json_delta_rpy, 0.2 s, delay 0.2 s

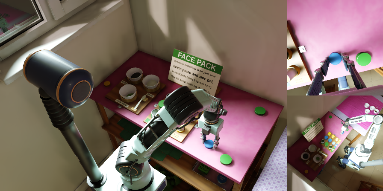R 398 -146 13, 0 -1 -100, 0 -100 1, 47. Base. Camera -275 -462 1146, 48 50 -72, 62 -77 -13

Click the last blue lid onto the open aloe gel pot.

{"arm": {"position": {"x": -0.2, "y": 21.9, "z": 29.2}, "grip": 0.28}}
